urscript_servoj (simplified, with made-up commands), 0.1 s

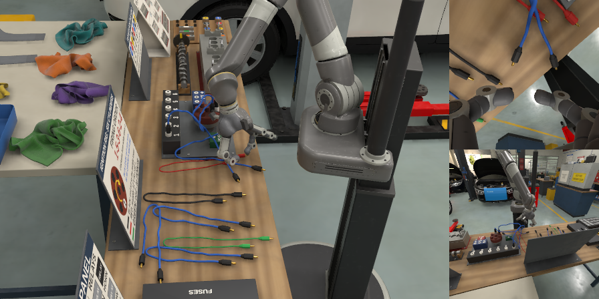R joints 44 28 64 135 -37 58 149, 339 99 99, -29 5 -96, -59 -80 13, 28, tips 0 -27 158, 30 125 157, 0 25 160, -30 125 157. Torso joints 812. Base. Camera 198 1501 1171, 11 -79 -60, -99 -17 3
servoj([0.7654, 0.4821, 1.1120, 2.3551, -0.6439, 1.0132, 2.5944])
rq_move(207)
set_thumb([0.000, -0.027, 0.158])
set_index([0.030, 0.125, 0.157])
set_middle([0.000, 0.025, 0.160])
set_ring([-0.030, 0.125, 0.157])
set_torso([0.812])
set_base([0.000, 0.000, 0.0000])

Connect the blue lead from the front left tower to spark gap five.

servoj([0.8070, 0.4791, 1.1049, 2.3482, -0.5888, 0.9904, 2.6600])
rq_move(208)
set_thumb([0.000, -0.026, 0.158])
set_middle([0.000, 0.026, 0.160])
set_base([0.000, 0.000, 0.0003])
